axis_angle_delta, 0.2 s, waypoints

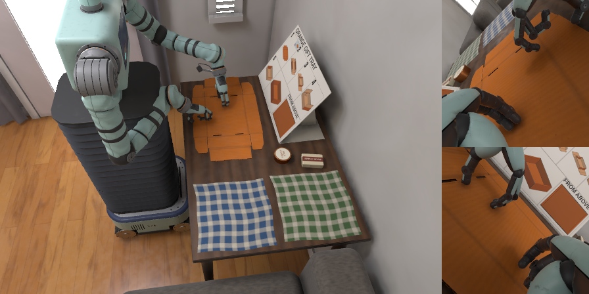R 315 -41 15, 8 0 -100, 100 -6 8, 36, tips 13 7 94, 13 73 95, 5 37 63. L 419 72 15, 0 0 -100, -26 97 0, 45, tips 13 -13 104, 18 -70 105, 3 -72 105. Base. Camera 290 -987 1063, 7 60 -79, 99 -13 -1

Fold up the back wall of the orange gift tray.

right position: 0.0 0.0 0.0; rotation: -1.00 0.01 -0.07 0.1; gripper: 3.6; thumb: 0.0 0.0 0.0; index: 0.0 0.0 0.0; middle: 0.0 0.0 0.0
left position: -0.3 1.7 -0.5; rotation: 0.26 0.51 0.82 0.2; gripper: 4.9; thumb: 0.0 0.5 0.0; index: 0.0 0.1 0.0; middle: 0.0 0.1 0.0
base: 0.0 0.0 0.0
